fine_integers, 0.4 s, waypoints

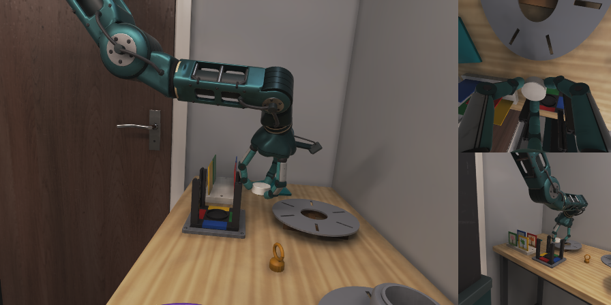R 551 -71 88, -5 25 -97, -76 -64 -13, 40, tips 0 -29 152, 24 14 152, -25 14 152. Base. Camera 302 -603 275, 29 94 -19, 96 -28 7
55056,-7060,8769,-26574,12065,2172,3958,0,-2878,15202,2351,1357,15218,-2455,1417,15205,0,0,0

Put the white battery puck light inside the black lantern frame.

52288,-10523,15319,-27740,10285,-1112,2494,0,-2124,14938,1262,721,14787,-1351,773,14779,-12,0,-4
